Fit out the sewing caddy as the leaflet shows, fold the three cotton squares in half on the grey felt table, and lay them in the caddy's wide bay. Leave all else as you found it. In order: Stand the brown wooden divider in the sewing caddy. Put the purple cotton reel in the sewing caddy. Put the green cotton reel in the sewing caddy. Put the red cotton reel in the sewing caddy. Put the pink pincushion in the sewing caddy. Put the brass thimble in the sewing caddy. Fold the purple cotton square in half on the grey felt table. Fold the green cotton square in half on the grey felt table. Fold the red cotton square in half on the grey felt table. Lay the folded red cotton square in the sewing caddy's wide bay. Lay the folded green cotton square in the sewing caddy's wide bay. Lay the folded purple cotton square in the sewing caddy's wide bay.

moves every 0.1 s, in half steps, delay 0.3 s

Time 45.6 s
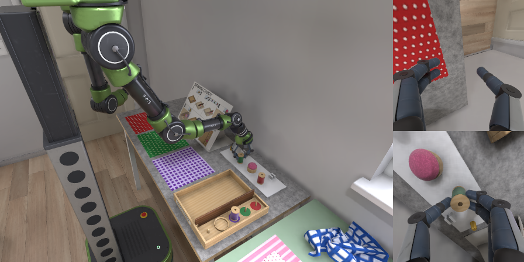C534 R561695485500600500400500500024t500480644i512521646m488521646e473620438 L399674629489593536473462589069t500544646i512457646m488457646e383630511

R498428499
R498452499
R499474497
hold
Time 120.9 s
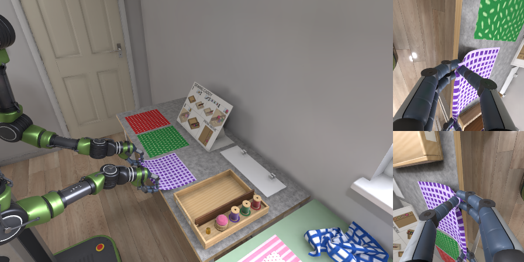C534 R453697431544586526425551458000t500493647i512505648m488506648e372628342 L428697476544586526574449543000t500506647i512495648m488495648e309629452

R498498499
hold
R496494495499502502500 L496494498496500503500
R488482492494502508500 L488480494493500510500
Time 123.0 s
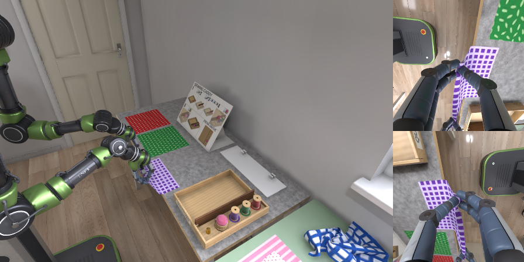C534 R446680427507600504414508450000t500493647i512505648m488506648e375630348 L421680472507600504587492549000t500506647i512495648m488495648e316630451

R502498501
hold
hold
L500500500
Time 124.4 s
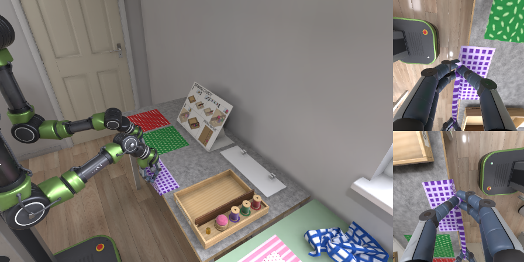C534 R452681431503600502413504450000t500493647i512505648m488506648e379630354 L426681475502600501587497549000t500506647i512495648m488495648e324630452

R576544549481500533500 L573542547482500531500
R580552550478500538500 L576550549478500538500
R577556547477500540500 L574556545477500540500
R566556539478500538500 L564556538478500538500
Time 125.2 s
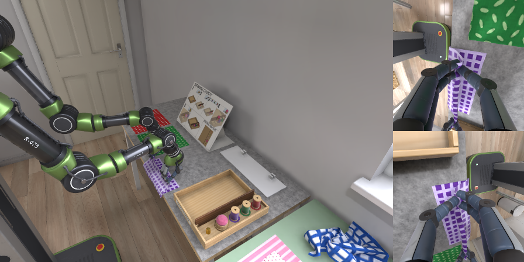C534 R469694442472595484418468453000t500493647i512505648m488506648e406624381 L443694485472595484582532547000t500507648i512495648m488495648e358624461

hold
hold
L495498497500500500500
hold
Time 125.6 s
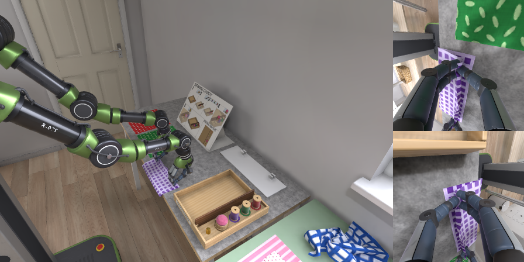C534 R475701445459588477423453456000t500493647i512505648m488506648e423612395 L448701488460589477577546544000t500507648i512495648m488495648e379612469

hold
hold
hold
hold
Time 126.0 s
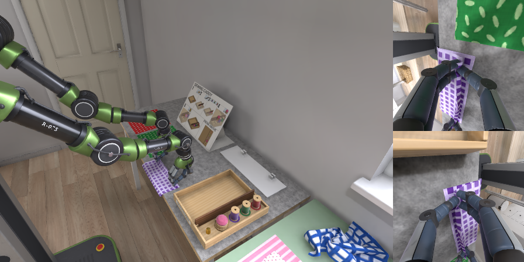C534 R474701444459588477424453456000t500493647i512505648m488506648e424610396 L448702488460588477577547544000t500507648i512495648m488495648e380611469

hold
R500494500504500493500t500504498i500497498m500498499 L502494501504500493500t500496498i500504498m500504498
R505492503507500486500t500503498i500498498 L505490503507500486500t500497498i500503498m500503498
R507490504511500479500t500493499i500508499m500507499 L506490505513500480500t500506498i500494498m500493498
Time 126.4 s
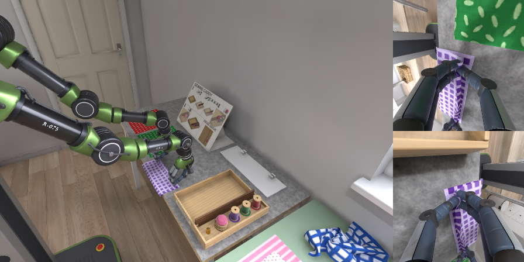C534 R475702445459588477424453456000t500493647i512505648m488506648e425610396 L448702488459588477577547544000t500507648i512495648m488495648e381611469

R509492505515500476500t500499499i500502499m500501499 L506492505515500476500t500500498i500500498m500499498
R507494504516500474500t500490499i500510499m500509499 L506494505516500474500t500508499i500491499m500491499
R507496504516500474500t500485500i500516500m500515500 L507496504516500474500t500515500i500485500m500485500
R505498503510500480500i500515500 L505498503510500480500t500516500i500484500m500484500
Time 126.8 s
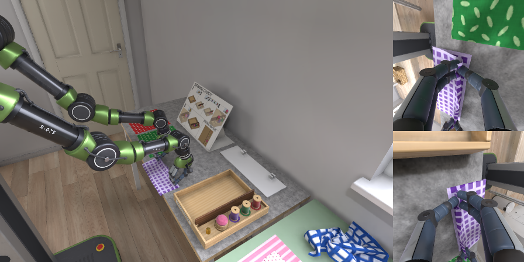C534 R476701445466592480420461454000t500491646i512507647m488508647e421613393 L450701489466592480580539546000t500509646i512494647m488493647e377614468

Rt500491500
hold
hold
hold
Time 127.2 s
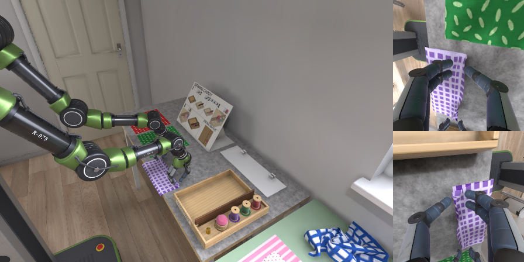C534 R477701446478597487416474452028t500477646i512522647m488522647e414619388 L451700490478597487584525548026t500523646i512480646m488479646e369619465

hold
hold
hold
L496498498
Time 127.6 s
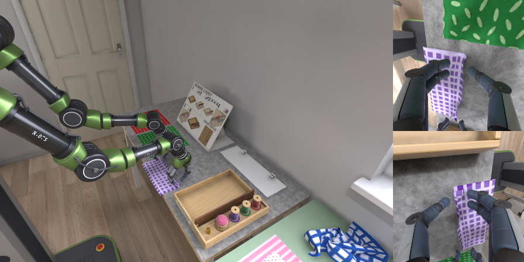C534 R478701446479597488416475452032t500475646i512524647m488524647e414619387 L451701490479597487584524548032t500525646i512476646m488476646e368620465

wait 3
R504478502501500498500 L504478502503500499500
R504458505503500495500 L505458503505500496500
R496436498509500487500 L497434496509500487500
R475428487515500476500t500498500i500502500m500502500 L478426486515500476500t500502500i500497500m500498500
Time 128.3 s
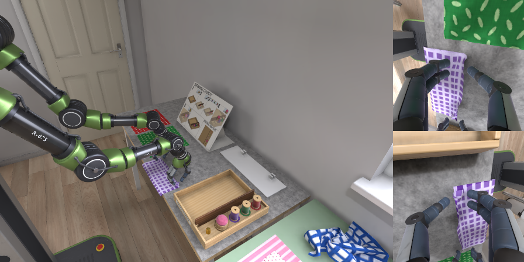C534 R478701446479597488416475452032t500475646i512524647m488524647e414619387 L451701490479597487584524548032t500525646i512476646m488476646e367620465

R438438463517500471500 L440436464517500471500
R403454443518500469500 L404454446518500469500
R379472428517500471500 L380474431517500471500
R374484426517500473500 L377486429515500472500
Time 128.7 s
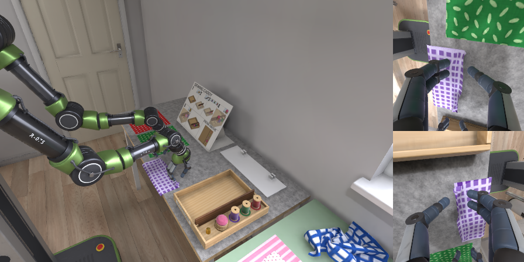C534 R478693447485598491415482451033t500474646i512524647m488524647e409622383 L451693490485598491585517549033t500526646i512476646m488476646e362623462

R391492437514500478500 L394492438512500477500
R416496450508500484500 L418496453508500484500
R449500469505500491500 L449498472505500491500
R474500484
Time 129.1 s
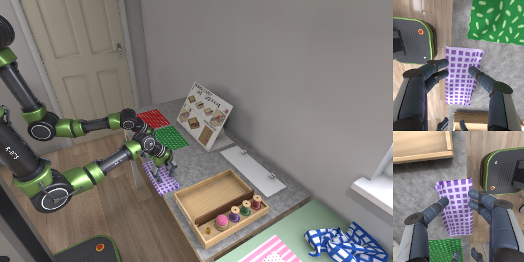C534 R462687437502600501413502450036t500473646i512526647m488526647e388630364 L436687481502600501587498550036t500527646i512474646m488474646e335630454

L489500494501500498500
hold
hold
hold
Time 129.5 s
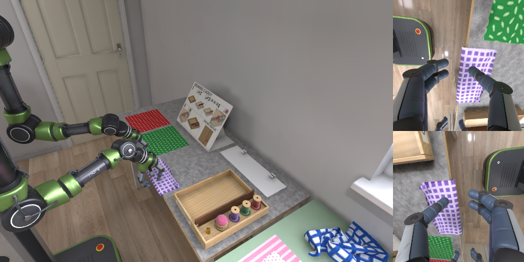C534 R452687431509599505414510451036t500473646i512526647m488526647e378630352 L426686475509599505586490550036t500527646i512474646m488474646e320630452

B500503500
B500511500
B500523500
B500535500
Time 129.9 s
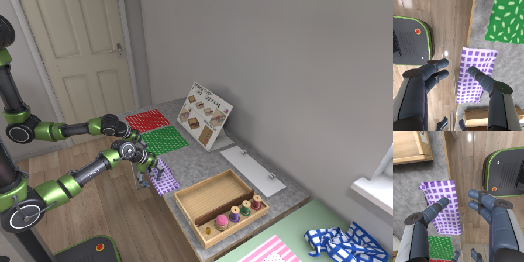C534 R451687431509599505414510451036t500473646i512526647m488526647e378630352 L425687475509599505586489550036t500527646i512474646m488474646e319630451

B501546499
B501555499
B500561499
B500564500
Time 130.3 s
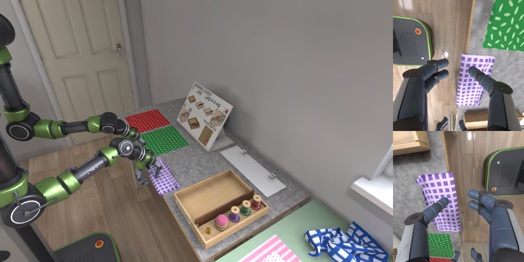C534 R448687437508599506414510451036t500473646i512526647m488526647e373630359 L422686481509599506586489550036t500527646i512474646m488474646e315630459

B500564499
B500562499
B500558499
B500552500
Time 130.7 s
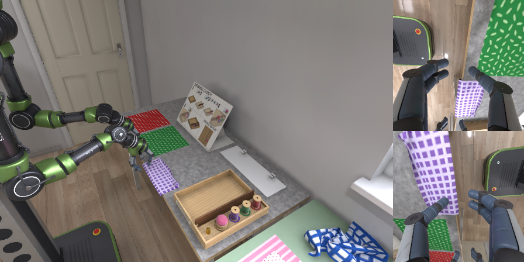C534 R435687460509599505414510451036t500473646i512526647m488526647e361630381 L409687504509599505586489550036t500527646i512474646m488474646e303630481

B500543500
R500500496 B500532500
B500519500
B500508500
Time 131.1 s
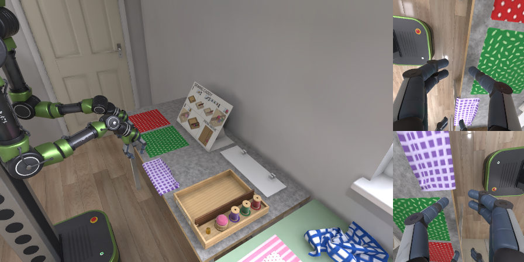C534 R422687482509599505413510451036t500473646i512526647m488526647e348630402 L396687526509599505586489549036t500527646i512474646m488474646e291630502

hold
hold
hold
hold
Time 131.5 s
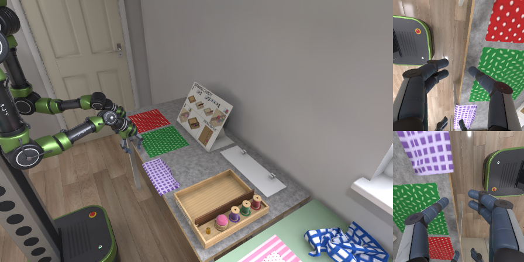C534 R417687490509599505413510451036t500473646i512526647m488526647e343630410 L391687534510599505586489550036t500527646i512474646m488474646e286630510

R498500504 L497500505
R510508512497500505500 L511510513497500505500
R527520521494500512500 L528520524494500512500
R550536535487500520500 L550536537489500521500
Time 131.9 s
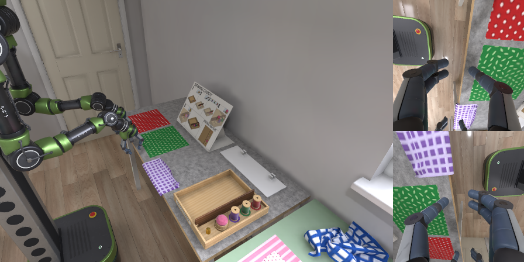C534 R418687489509599505413510451036t500473646i512526647m488526647e344630410 L392686533509599505586489549036t500527646i512474646m488474646e286630510

R564546547483500527500 L564548551483500527500
R570550552483498529500 L569552558482500531500
R564548551483498527500 L565550556483500529500
R548542538487498520500 L548544543487500520500
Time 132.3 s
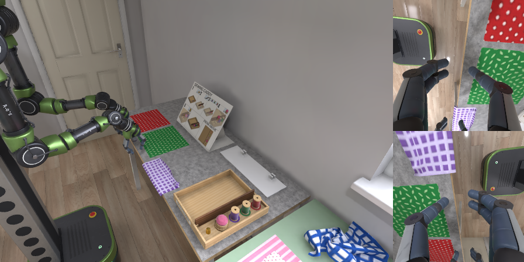C534 R421690492503600502413504451036t500473646i512526647m488526647e348630416 L395689536504600502587495550036t500527646i512474646m488474646e293630511

R528538524493500514500 L529540526493500514500
R513536509 L512536511
R504532502499500502500 L504532502
R500524500 L500524500
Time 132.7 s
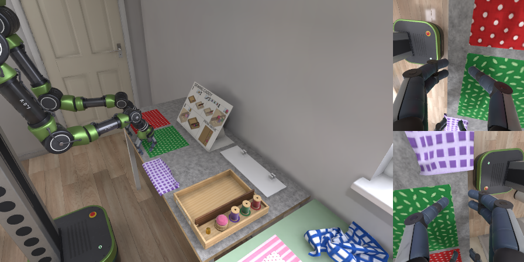C534 R431698500488599493414486450036t500473646i512526647m488526647e364627433 L406698545488599493586514549036t500527646i512474646m488474646e315627517

R498512499 L498514499
R491508495 L489508494
R482506491 L480508490
R476506485t500498501 L473508483t500502501
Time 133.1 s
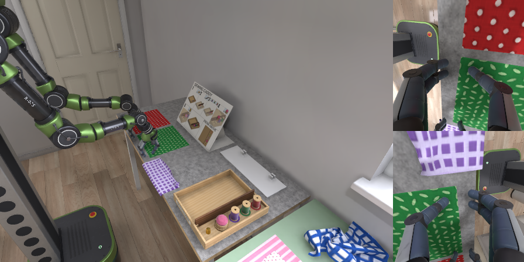C534 R433703501485598491415483451035t500474645i512526647m488526647e368626437 L408703546485598492585517549035t500526645i512474646m488474646e320626519

R471506483 L467508481
R469506482 L464508479
R468508479500500500500 L462510478500500500500
R465512477506500489500t500502500 L460514477506500489500
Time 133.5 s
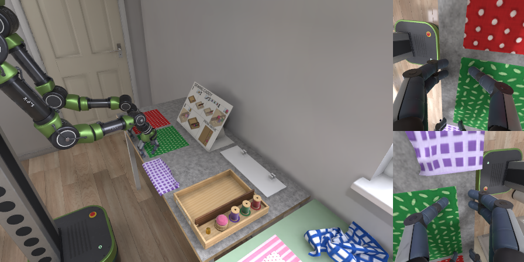C534 R432703501486599492415484451037t500472645i512526647m488526647e367626435 L407703546486599492586516549037t500528645i512474646m488474646e318626518

R461516475515500476500t500503500 L457516478515500476500
R457518473520500465500 L456520477520500465500
R456520472523500460500t500505500 L454520476522500462500t500498500
R457520473524500458500t500505499 L458522476523500460500
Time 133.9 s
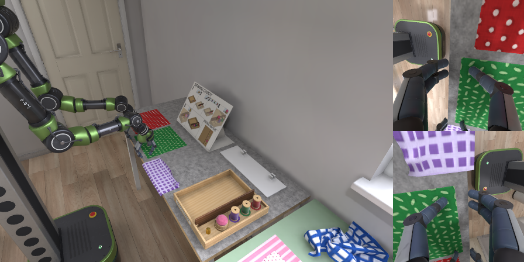C534 R428703499488599493414486450039t500470646i512526647m488526647e362628431 L402703543488599493586513549037t500528645i512474646m488474646e312628516

R465520477524500458500t500506499 L464522479524500458500t500496500
R469520482524500458500t500506499 L471520483524500458500
R474518484523500460500t500506499 L474520484523500460500t500495500
R477516488522498462500t500506499 L478518486522502462500
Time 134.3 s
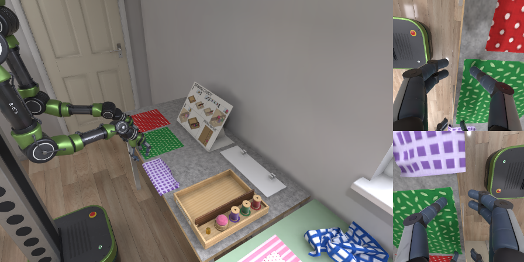C534 R423705495510599505414511450039t500470646i512526647m488526647e350630419 L397705540509599505586489550039t500530646i512474646m488474646e294630512

R482516491523498465500t500506499 L484518487520502465500t500494499
R485514494520498470500t500506499 L489514487518504469500
R488510496513498480500 Lt500494499
Lt500494499
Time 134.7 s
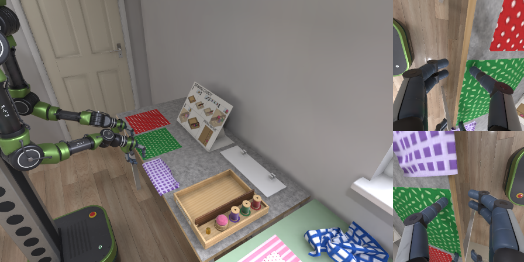C534 R420707493532593517419536454037t500472646i512526647m488526647e343630409 L394707539532593519580463547039t500530646i512474646m488474646e282630510

Lt500493498
hold
L496504498t500494499
hold
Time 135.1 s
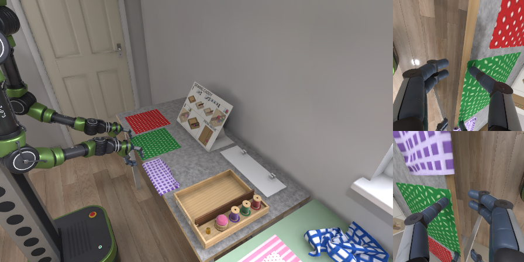C534 R419708493544586525425551457036t500473646i512526647m488526647e342630406 L393708538544586526575449543037t500528646i512474646m488474646e279629510

hold
R499498497502500501500 L496500498
R504492497t500504499 L501494498t500495499
R514492503502498501500 L512494504
R528494512 L524496510t500497499
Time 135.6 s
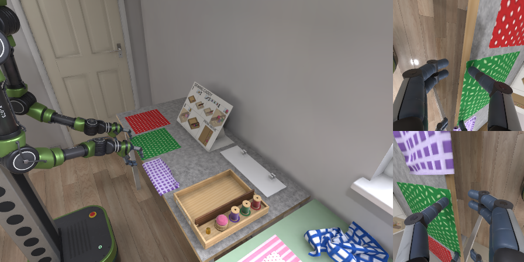C534 R419708493545586525426552457036t500473645i512526647m488526647e342630406 L393708538545586526574448543036t500527646i512474646m488474646e279629510

R527502514t500498501 L525504513
R520512510t500496501 L518512509t500501500
R509512505 L509514505t500502500
Lt500504501
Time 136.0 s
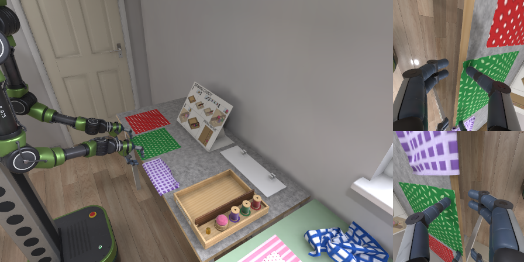C534 R422708494544586526426552457032t500477645i512526647m488526647e342630406 L395708539544586526575449543032t500523645i512474646m488474646e280629510

R495506497 L496512498t500505502
R491506495t500498501 L493512496t500505502
R487506491 L488510494t500505503
R483504489 L484510492
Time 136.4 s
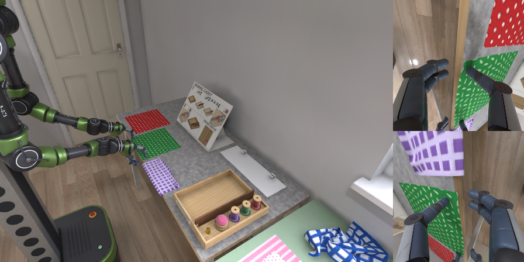C534 R423709495545585527426552457036t500473645i512526647m488526647e343630409 L396708539545585526574448542032t500523643i512474646m488474646e283630510

R480504487t500502500 L480508490t500503502
R480504487t500504499 L480508490
R483504489t500505499
Rt500506499 L489506494t500495499
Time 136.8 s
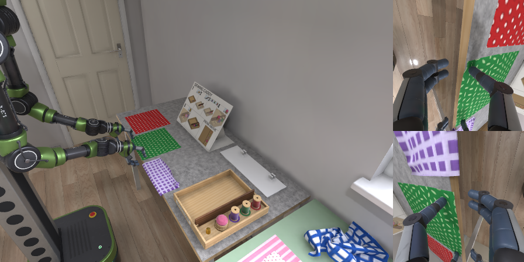C534 R421709494545585527426552457040t500468647i512526647m488526647e343630408 L395709538545585526574448542038t500529646i512474646m488474646e281630510

Rt500507499 Lt500493499
Rt500508498 Lt500491499
Rt500508498 L495504497t500490498
Rt500508498 Lt500489498
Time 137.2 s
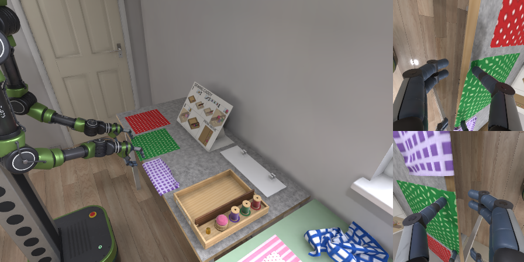C534 R419709493545585527426552457040t500469646i512526647m488526647e342630406 L393709537545586526574448542044t500535647i512474646m488474646e279629510

Rt500508499 Lt500488498
Rt500508499 Lt500488498
L495504497t500488497
L494496499494498508500t500488497
L496484500490498515500t500488497
Rt500508499 L499478502485498524500t500489498
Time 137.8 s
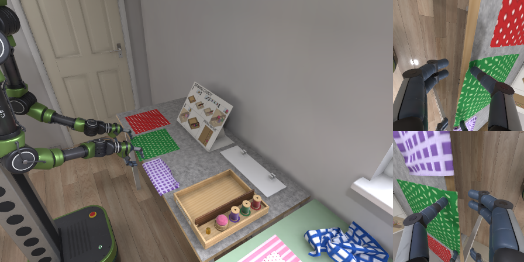C534 R419709493545585527426552457037t500472646i512526647m488526647e341629405 L393709537545585526574448542040t500531646i512474646m488474646e279629510

L506476501482500531500
Rt500508498 L513476500479500536500t500498500
L520480501475502543500t500506501
L526484507469502551500t500508502
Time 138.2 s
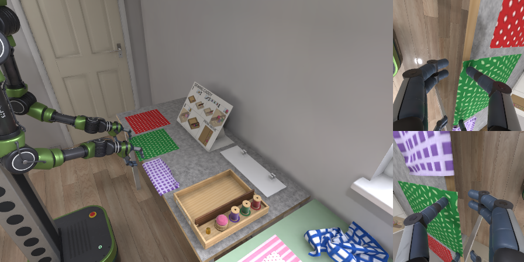C534 R419709493545585527426552457037t500472646i512526647m488526647e341630405 L393707538539589523577455545030t500521644i512474646m488474646e279629510

L529490508467502555500t500508501
L525498508469502551500t500504501
L516504504475502539500
L506508501
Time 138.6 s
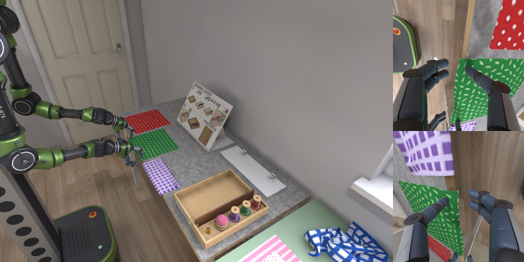C534 R419709493545585527426552457036t500473645i512526647m488526647e341630405 L395705538518598512584478550032t500523644i512474646m488474646e288630510

Rt500506499 L499512497t500503501
hold
L492514494t500505501
L488514492t500505502
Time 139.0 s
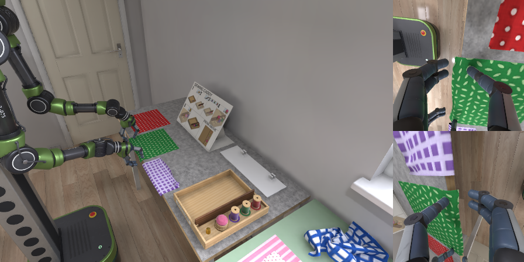C534 R419709493545585527426552457035t500474645i512526647m488526647e341629405 L398704539495600497586505551033t500524644i512474646m488474646e303630513

L483514489t500506502
Rt500506500 L478514486
L474514484t500504502
L473514483
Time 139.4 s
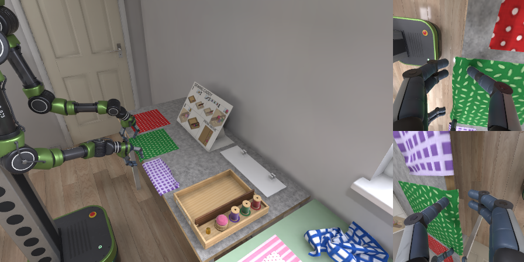C534 R419709492545585527426552457036t500473645i512526647m488526647e341629405 L398704539495600497586506551034t500525644i512474646m488474646e303630514

Rt500505499 L474516484
L480516487t500496501
L483518489t500493500
Lt500490499
